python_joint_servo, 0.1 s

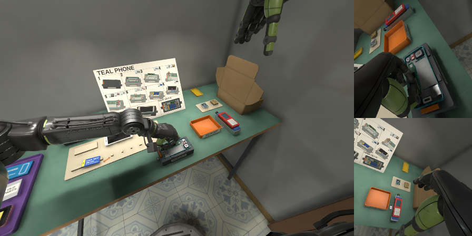R joints -13 134 53 95 -64 82 -142, 420 -256 419, 0 0 -100, 100 0 0, 96, tips 15 -12 123, 21 106 124, 4 106 125, -13 107 122, -28 104 102. L joints 90 29 -99 109 76 -44 17, 425 -34 34, 2 -3 -100, -37 93 -4, 0, tips 18 -37 106, 18 -57 107, 6 -43 74, -10 -40 66, -21 -39 60. Torso joints 365. Base. Head -10 42. Camera 103 -15 490, 73 -12 -67, -17 -99 0
right.servo_j([-0.233, 2.337, 0.925, 1.657, -1.117, 1.437, -2.473])
right.gripper.move(0.096)
right.move_thumb(0.015, -0.012, 0.123)
right.move_index(0.021, 0.106, 0.124)
right.move_middle(0.004, 0.106, 0.125)
right.move_ring(-0.013, 0.107, 0.122)
right.move_little(-0.028, 0.104, 0.102)
left.servo_j([1.568, 0.513, -1.723, 1.903, 1.330, -0.760, 0.291])
left.gripper.move(0.000)
left.move_thumb(0.018, -0.037, 0.106)
left.move_index(0.018, -0.057, 0.107)
left.move_middle(0.006, -0.043, 0.074)
left.move_ring(-0.010, -0.040, 0.066)
left.move_little(-0.021, -0.039, 0.060)
torso.move(0.365)
base.move(0.000, 0.000, 0.000)
head.move(-0.166, 0.736)

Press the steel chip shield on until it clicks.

right.servo_j([-0.236, 2.339, 0.925, 1.653, -1.117, 1.436, -2.475])
left.servo_j([1.551, 0.509, -1.733, 1.895, 1.312, -0.752, 0.292])
left.move_thumb(0.018, -0.038, 0.106)
left.move_index(0.018, -0.056, 0.107)
left.move_middle(0.006, -0.043, 0.073)
